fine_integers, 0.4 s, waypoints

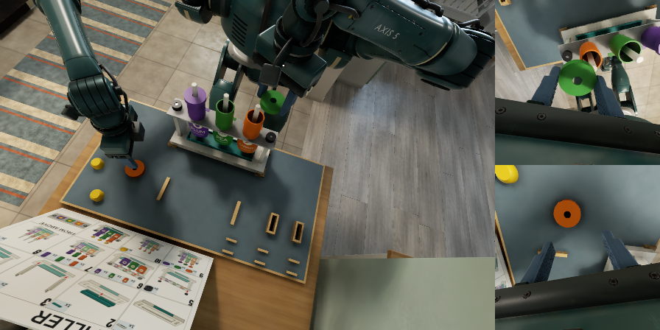R 513 -214 867, -1 0 -100, -94 -34 1, 70. L 386 79 1062, 0 0 -100, -44 -90 0, 50. Base. Camera 702 63 1416, -41 2 -91, -28 95 14
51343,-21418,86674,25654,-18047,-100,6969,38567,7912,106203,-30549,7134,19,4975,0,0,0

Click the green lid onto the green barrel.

53404,-23069,81753,25943,-17735,33,6969,37711,-2151,104540,-30576,7166,6,4030,5,-5,0
